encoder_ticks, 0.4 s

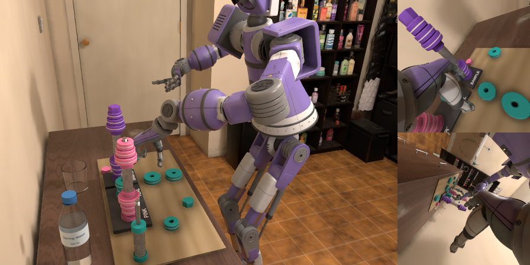R joints -42 56 38 108 -21 59 -14, 329 -352 204, 94 30 -15, -30 95 0, 96, tips 15 -12 123, 21 106 124, 4 106 125, -13 107 122. L joints 92 55 -97 108 53 -41 34, 493 148 109, 0 0 -100, -83 56 0, 72, tips 15 -3 124, 24 -90 125, 6 -91 125, -10 -40 66. Torso joints 486. Base. Camera 666 1133 677, -30 -85 -42, -95 32 3
1568,2684,2476,3272,1814,2720,1885,96,15,-12,123,21,106,124,4,106,125,-13,107,122,3095,2669,943,3273,2654,1587,2435,72,15,-3,124,24,-90,125,6,-91,125,-10,-40,66,486,0,0,2048

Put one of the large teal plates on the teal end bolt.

1568,2683,2477,3272,1814,2720,1885,96,15,-12,123,21,106,124,4,106,125,-13,107,122,3082,2613,867,3214,2722,1700,2262,72,15,-3,124,24,-91,125,6,-91,125,-10,-40,66,486,0,0,2048
